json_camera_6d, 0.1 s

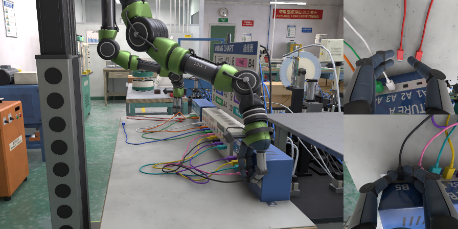R 209 162 770, -3 95 30, -24 -30 92, 10, tips 0 -14 144, 12 13 147, -12 12 146. L 37 -9 1572, -1 98 22, 25 -21 95, 28, tips 0 23 145, 12 -22 147, -12 -22 147. Base. Camera 383, 0 -98 -22
{"right": {"position": [0.209, 0.162, 0.770], "rotation": [-0.970, 0.047, -0.240, -0.243, -0.300, 0.922], "gripper": 0.010, "thumb": [0.000, -0.014, 0.144], "index": [0.012, 0.013, 0.147], "middle": [-0.012, 0.012, 0.146]}, "left": {"position": [0.037, -0.009, 1.572], "rotation": [-0.969, -0.061, 0.240, 0.248, -0.210, 0.946], "gripper": 0.028, "thumb": [0.000, 0.023, 0.145], "index": [0.012, -0.022, 0.147], "middle": [-0.012, -0.022, 0.147]}, "base": [0.000, 0.000, 0.000]}

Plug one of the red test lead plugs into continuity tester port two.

{"right": {"position": [0.208, 0.163, 0.770], "rotation": [-0.970, 0.049, -0.237, -0.240, -0.299, 0.924], "gripper": 0.012, "thumb": [0.000, -0.016, 0.144], "index": [0.012, 0.015, 0.147], "middle": [-0.012, 0.014, 0.146]}, "left": {"position": [0.039, 0.015, 1.575], "rotation": [-0.970, -0.064, 0.235, 0.243, -0.208, 0.947], "gripper": 0.028, "thumb": [0.000, 0.023, 0.146], "index": [0.012, -0.022, 0.147], "middle": [-0.012, -0.022, 0.147]}, "base": [0.000, 0.000, 0.001]}
